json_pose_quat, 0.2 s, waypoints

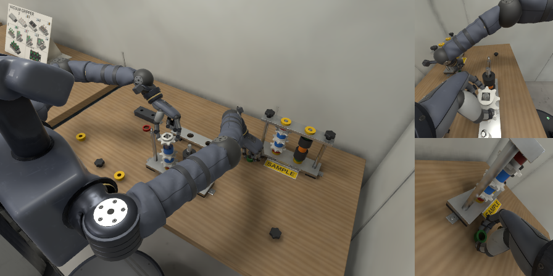R 707 -199 19, 0 0 -100, 41 -91 0, 26, tips 15 25 125, 24 66 126, 6 66 126, -10 40 66, -21 39 60. L 438 17 187, -41 -26 -88, -52 85 -1, 34, tips 15 -13 124, 15 -79 125, 7 -45 63, -10 -43 56, -22 -41 51. Camera -29 -520 849, 58 44 -69, 64 -77 4
{"right": {"position": [0.707, -0.199, 0.019], "rotation": [0.002, -0.978, -0.210, 0.001], "gripper": 0.026, "thumb": [0.015, 0.025, 0.125], "index": [0.024, 0.066, 0.126], "middle": [0.006, 0.066, 0.126], "ring": [-0.010, 0.040, 0.066], "little": [-0.021, 0.039, 0.060]}, "left": {"position": [0.438, 0.017, 0.187], "rotation": [0.237, 0.263, -0.933, 0.071], "gripper": 0.034, "thumb": [0.015, -0.013, 0.124], "index": [0.015, -0.079, 0.125], "middle": [0.007, -0.045, 0.063], "ring": [-0.010, -0.043, 0.056], "little": [-0.022, -0.041, 0.051]}}

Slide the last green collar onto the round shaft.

{"right": {"position": [0.707, -0.200, 0.018], "gripper": 0.012, "thumb": [0.015, 0.029, 0.123], "index": [0.023, 0.063, 0.125], "middle": [0.006, 0.063, 0.124], "ring": [-0.010, 0.040, 0.064], "little": [-0.021, 0.039, 0.058]}, "left": {"position": [0.437, 0.017, 0.167], "gripper": 0.018, "thumb": [0.016, -0.026, 0.123], "index": [0.016, -0.067, 0.124], "ring": [-0.010, -0.042, 0.056], "little": [-0.021, -0.041, 0.051]}}
